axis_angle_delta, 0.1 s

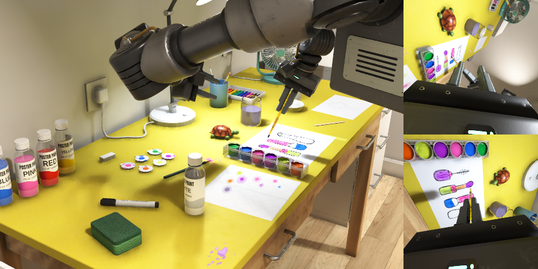R 523 -109 122, 31 17 -94, 82 45 35, 5. L 625 54 178, 5 -88 -47, 27 -44 86, 33. Camera -398 806 591, 75 -53 -40, -57 -82 1

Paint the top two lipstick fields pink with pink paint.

right position: 2.6 -4.4 -1.1; rotation: 0.00 0.01 -1.00 2.5; gripper: 0.0
left position: 0.0 0.0 0.0
